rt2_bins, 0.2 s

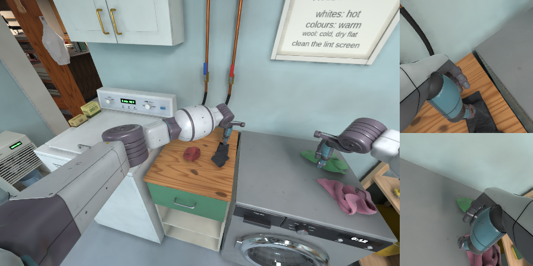R 709 -439 1008, -1 0 -100, 91 -42 -1, 36, tips 21 30 153, 30 86 154, 6 86 154. L 912 -35 912, -6 1 -100, -99 14 6, 42, tips 21 -27 153, 30 -89 155, 6 -89 154. Base. Head 9 37. Camera 162 13 1520, 79 12 -61, 15 -99 0

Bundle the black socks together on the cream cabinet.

0 128 128 128 128 128 128 178 128 128 128 128 128 128 128 128 128 128 129 124 128 126 126 178 128 125 128 128 129 128 128 129 128 128 128 128 128 128
